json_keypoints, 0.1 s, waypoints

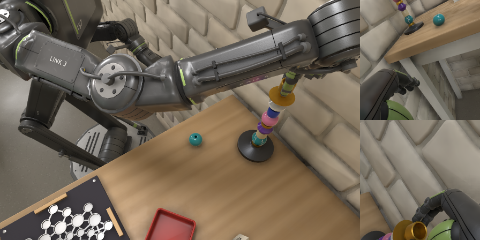R 620 -238 1170, -1 -1 -100, 39 92 -1, 24, tips 16 28 124, 24 66 125, 6 67 125, -10 42 56, -22 41 51. L 289 -7 862, 16 -28 -95, -87 41 -27, 96, tips 15 12 123, 21 -106 124, 4 -106 125, -13 -107 122, -28 -104 102. Base. Camera 435 -613 1553, -6 56 -83, 99 11 1
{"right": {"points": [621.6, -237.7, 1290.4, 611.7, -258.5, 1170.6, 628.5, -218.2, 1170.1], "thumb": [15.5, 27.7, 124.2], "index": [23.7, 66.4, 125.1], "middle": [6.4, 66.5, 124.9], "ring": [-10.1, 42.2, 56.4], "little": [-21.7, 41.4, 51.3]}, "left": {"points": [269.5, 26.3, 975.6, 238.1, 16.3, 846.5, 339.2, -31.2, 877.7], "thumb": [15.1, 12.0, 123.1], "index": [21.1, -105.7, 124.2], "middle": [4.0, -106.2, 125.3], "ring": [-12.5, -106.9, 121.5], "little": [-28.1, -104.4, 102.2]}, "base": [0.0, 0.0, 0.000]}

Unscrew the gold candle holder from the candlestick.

{"right": {"points": [621.2, -236.4, 1293.0, 614.2, -250.8, 1173.2, 625.7, -223.6, 1172.9], "thumb": [14.9, 37.8, 121.4], "index": [22.9, 61.4, 123.9], "middle": [6.3, 64.5, 124.1], "ring": [-10.1, 42.7, 55.8], "little": [-21.2, 41.2, 51.8]}, "left": {"points": [270.1, 25.8, 975.8, 238.5, 16.7, 846.6, 339.5, -31.4, 877.4]}, "base": [-0.1, 0.1, 0.000]}
